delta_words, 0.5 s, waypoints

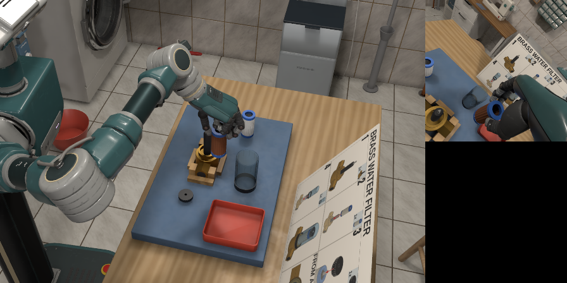R 28 826 866, 0 100 0, 100 0 -5, 28, tips 15 24 124, 24 66 126, 6 68 125, -10 42 56, -22 42 51. Camera 1061, 1 70 71, 100 -1 0

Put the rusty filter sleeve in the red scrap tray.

R right 37 down 64 near 114 cw 6 close 15t500512497i499494499m500494498r499501499l500500500
